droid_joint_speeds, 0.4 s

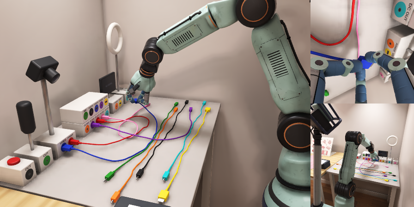R joints 6 5 101 -25 36 48, 556 -125 77, 41 -31 -86, 69 -51 52, 12, tips 0 -8 132, 16 5 147, -16 5 147. Torso joints 51. Base. Camera 149 843 446, 30 -89 -35, -95 -32 -2

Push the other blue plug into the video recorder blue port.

[-0.08, -0.02, -0.06, 0.51, -0.06, -0.97, 1.00, 0.000, 0.000, 0.000, 0.000, 0.000, 0.000, 0.000, 0.000, 0.000, 0.000, 0.000, 0.000, 0.000]
